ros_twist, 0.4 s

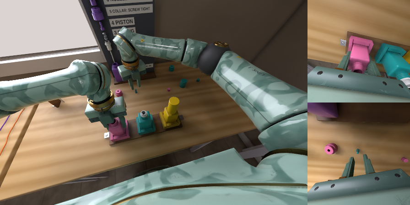R 541 -22 61, -1 1 -100, 25 -97 -1, 27. L 341 81 69, -19 0 -98, -1 -100 1, 45. Base. Camera 158 -19 445, 55 -14 -82, -25 -97 0

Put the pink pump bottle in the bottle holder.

right_twist: {linear: {x: -0.001, y: 0.000, z: 0.000}, angular: {x: 0.00, y: 0.00, z: 0.00}}
right_gripper: {position: 0.027}
left_twist: {linear: {x: 0.000, y: 0.001, z: 0.016}, angular: {x: 0.01, y: 0.00, z: 0.00}}
left_gripper: {position: 0.035}
cmd_vel: {linear: {x: 0.000, y: 0.000}, angular: {z: 0.000}}
